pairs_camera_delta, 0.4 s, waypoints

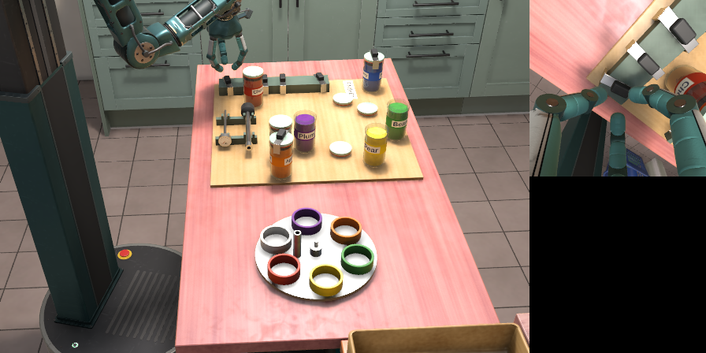R -107 -314 1817, 2 79 61, 26 59 -77, 29, tips 0 -23 152, 20 11 153, -20 11 153. Base. Camera 962, -2 -79 -61

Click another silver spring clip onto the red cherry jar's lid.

position x=+0 y=+31 z=+23 rotation rx=+0.5 ry=-0.1 rz=+0.1 grip=-1 thumb thumb_x=+0 thumb_y=+0 thumb_z=+0 index index_x=+0 index_y=+0 index_z=+0 middle middle_x=+0 middle_y=+0 middle_z=+0 | base forward=+0 left=+0 turn_left=+0.0
